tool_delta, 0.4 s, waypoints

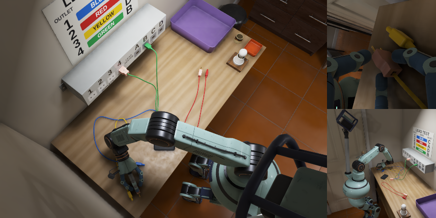R -78 1167 96, 38 49 -79, -22 87 44, 33, tips 0 -24 146, 21 12 147, -22 13 146. Base. Camera 1978, 4 92 39, 100 -4 0

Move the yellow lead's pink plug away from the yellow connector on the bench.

R500502512500500500501i500500499m500500500 B500500500
